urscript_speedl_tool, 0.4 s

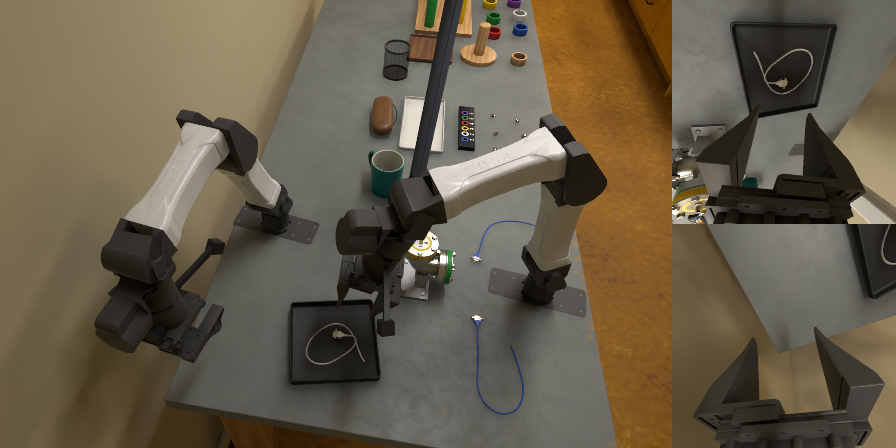R -243 767 432, 5 100 0, 94 -5 -33, 75. L 37 762 453, -31 95 6, -94 -31 14, 61. Camera 882, 0 76 65, 100 0 0

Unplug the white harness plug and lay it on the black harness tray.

halt
